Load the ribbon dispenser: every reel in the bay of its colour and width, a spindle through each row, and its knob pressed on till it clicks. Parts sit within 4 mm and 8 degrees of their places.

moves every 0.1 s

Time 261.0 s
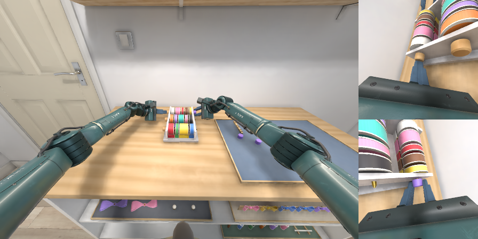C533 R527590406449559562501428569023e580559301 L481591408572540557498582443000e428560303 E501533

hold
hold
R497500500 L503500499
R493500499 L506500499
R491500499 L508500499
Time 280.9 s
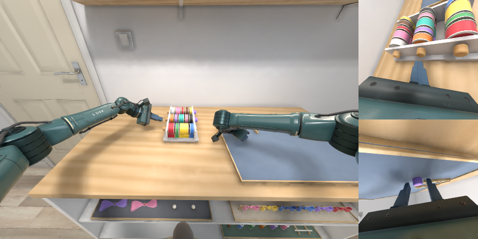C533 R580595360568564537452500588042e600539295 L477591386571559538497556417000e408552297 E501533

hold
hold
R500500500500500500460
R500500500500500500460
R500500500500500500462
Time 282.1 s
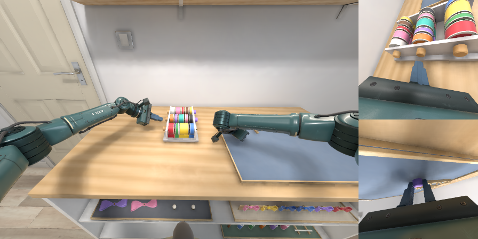C533 R580595360567564536452500588023e600539295 L477591386571559538497556417000e407551297 E501533

R493482500496503508500 L489480480492500500500
R490485501494504512500 L491481468487500501500
R488486501493506515500 L491483463486500501500e478479485
R486487501493506516500 L492486464487500500500
R484489501493506517500 L493492471489500500500
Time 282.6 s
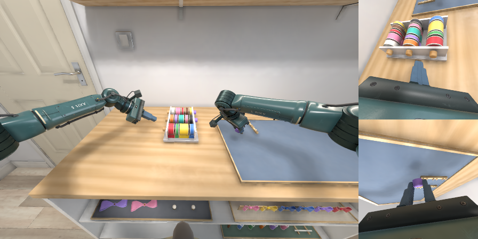C533 R574586360553582523460500592023e599535295 L472581370571566526498538408000e397543290 E501533

R484491501493506516500 L496499479491500500500
R484492501494506516500 L498501489
R483492501495505516500
R482493501495505517500
R482494501495506517500
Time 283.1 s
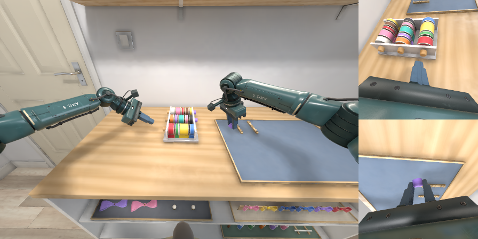C533 R565582360526596508470500595023e596535297 L471581364571567521498531405000e394542288 E501533

R482494501495506517500
R482494501496506517500
R481495501496506517500
R481496501496506517500
R481497501497506516500
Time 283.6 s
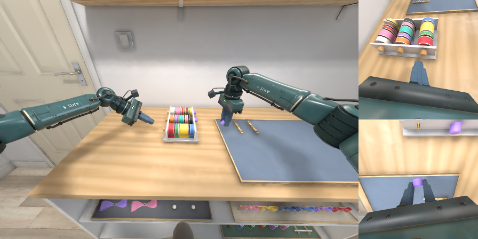C533 R555579361495600499481500598023e595537298 L471581364571567521498531405000e395542288 E501533

R481497501498506517500
R480497501498506518500
R480497501498506518500
R480499501498505517500
R480499501499505517500
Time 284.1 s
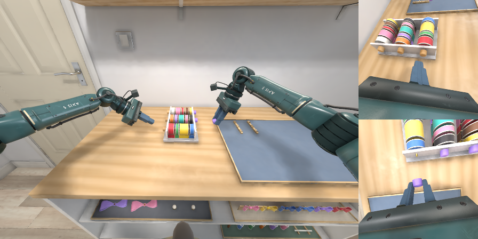C533 R544577361463593497492500600023e596543297 L471581364571567521498531405000e395542288 E501533

R480500501499506517500
R481502501499506517500
R484504501500505516500
R487505501501504513500
R493504500500503508500
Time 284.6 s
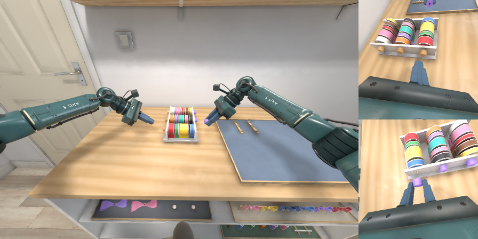C533 R535579362438578501502500600023e600551294 L471581364571567521498531405000e394542288 E501533

hold
R500500500
hold
hold
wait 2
R499509500 L502508500
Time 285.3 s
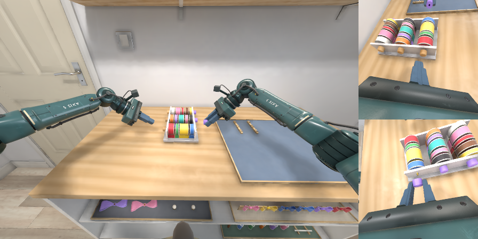C533 R534579362436577502503500600023e600552294 L471581364571567521498531405000e395542288 E501533

R498517500 L504518499
R495523500501499500500 L509524499500501501500
R493523500 L515522499
R490518500 L517516499
R489510500 L515508499
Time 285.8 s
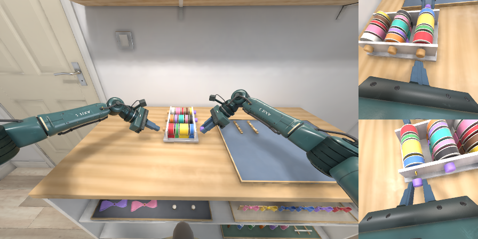C533 R531589362436577502502499600023e599557294 L476591364571568520497531405000e397545290 E501533

R491504500 L510503499
R493501500 L506501500
R494500500 L504500500
R494499500 L503500500
R495499500 L503499500
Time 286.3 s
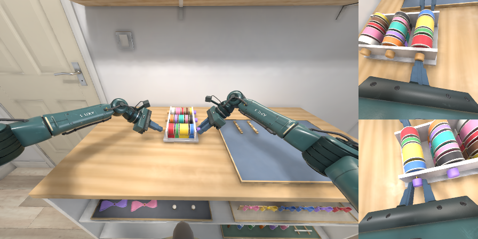C533 R527590362436577502502499600023e597557295 L480592364571568520497531405000e399546292 E501533

R497500500 L502500500
R498500500 L501500500
hold
hold
hold
R497500500 L503500500
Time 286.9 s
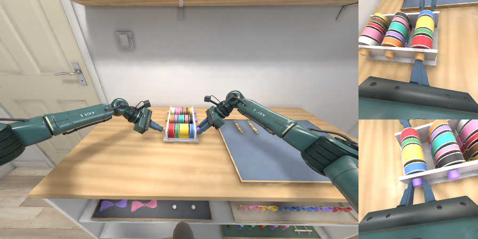C533 R526590362436577502502499600023e596557295 L481592364571568520497531405000e399546292 E501533

R493500500 L505500500
R491500500 L508500499
R489501499 L511500499
R488501499500499501500 L513499498
R487501499 L514499497
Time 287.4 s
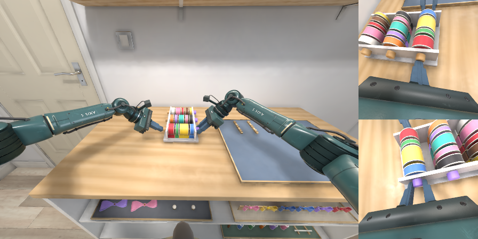C533 R525590362437578502502499600023e595557296 L481592365569569521498531405000e400545292 E501533

hold
R487501498
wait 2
R490501498 L511499497
R493501498 L508499498
R496501498 L504500498
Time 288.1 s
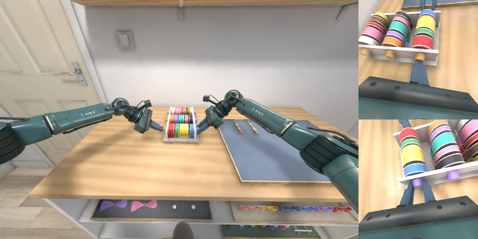C533 R525590362437578502502499600023e595557296 L481591364569569521498531405000e399545292 E501533

R498501499 L500500498
R501501499 L496500499500501499500
R503500499 L492500500
R504500499 L491500501
L493500500
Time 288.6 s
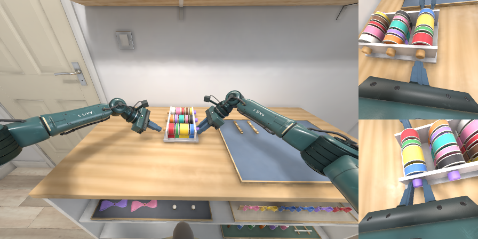C533 R526590362436577502502499600023e596557295 L478591364571568520497531405000e398546291 E501533

R504500500 L496500500
hold
hold
hold
R504501500500500500515
hold
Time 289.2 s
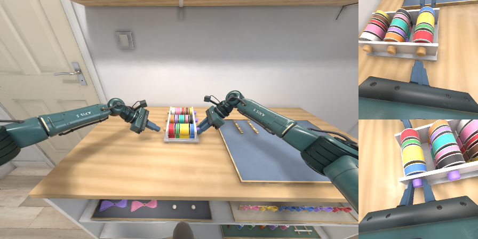C533 R526591362436577502501499600024e596557295 L477592364571568520497531405000e398546290 E501533

R503500500
hold
hold
hold
R507489500 L495490498
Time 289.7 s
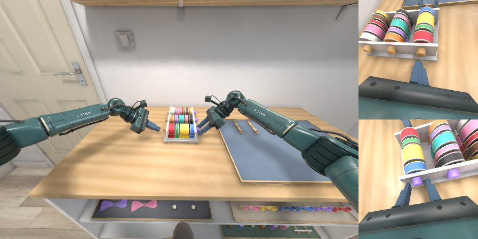C533 R527590362436577501501499600038e596557295 L477591364571568520497531405000e398546290 E501533

R513478498 L490480494
R516467489 L488471483
R515463479500500500532 L490467471500500500540
R513463467 L492463464500500500540
R510467459 L493463462500501501540
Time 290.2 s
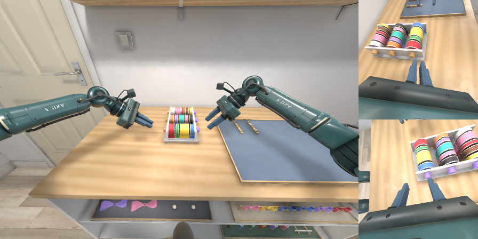C533 R534572351436577502502499600054e606551290 L472574351570568521497532405013e388539282 E501533

R508471457 L494465463500501501540
R506475460 L495469466499500500540
R503479470499499500500 L496475475499500500540
R502484481 L497481484500501500535
R501491491 L499490493
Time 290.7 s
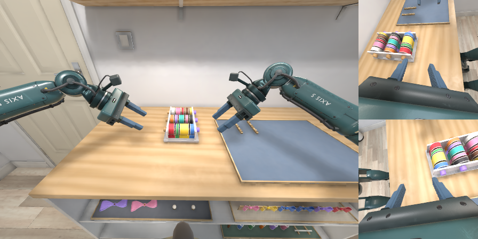C533 R537561335436577502502499600070e617547281 L469560337570568520497532405058e381534271 E501533

hold
hold
hold
hold
hold
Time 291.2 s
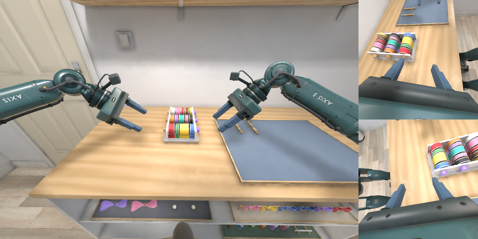C533 R537560335436577501501499600070e617547281 L470560337570568520496531405070e381533271 E501533

hold
hold
hold
hold
hold
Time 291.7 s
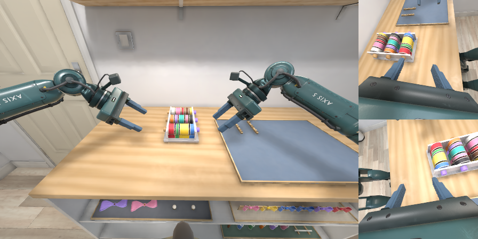C533 R537561335436577501501499600070e617547281 L470560337570568520496531405070e381533271 E501533

done
